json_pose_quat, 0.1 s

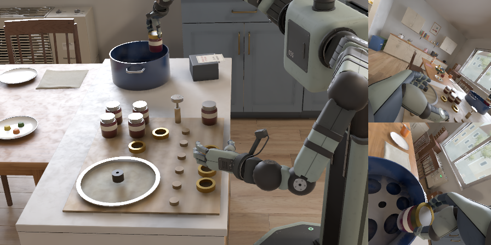R 409 -757 992, -7 -4 -100, 31 -95 2, 50, tips 13 8 104, 20 70 105, 5 69 106, -9 37 47. L 485 265 1052, -16 -98 -14, -99 16 0, 71, tips 12 2 104, 17 -80 105, 3 -81 105, -11 -81 103. Base. Camera 847 1394 1792, -21 -84 -49, -96 27 -5
{"right": {"position": [0.409, -0.757, 0.992], "rotation": [0.014, 0.987, 0.157, -0.035], "gripper": 0.050, "thumb": [0.013, 0.008, 0.104], "index": [0.020, 0.070, 0.105], "middle": [0.005, 0.069, 0.106], "ring": [-0.009, 0.037, 0.047]}, "left": {"position": [0.485, 0.265, 1.052], "rotation": [0.497, 0.490, -0.577, 0.425], "gripper": 0.071, "thumb": [0.012, 0.002, 0.104], "index": [0.017, -0.080, 0.105], "middle": [0.003, -0.081, 0.105], "ring": [-0.011, -0.081, 0.103]}, "base": [0.000, 0.000, 0.000]}

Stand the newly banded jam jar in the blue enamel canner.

{"right": {"position": [0.408, -0.757, 0.952], "rotation": [0.015, 0.987, 0.157, -0.040], "gripper": 0.034, "thumb": [0.017, 0.048, 0.092], "index": [0.018, 0.048, 0.101], "middle": [0.004, 0.049, 0.100], "ring": [-0.008, 0.036, 0.047]}, "left": {"middle": [0.003, -0.082, 0.106]}}
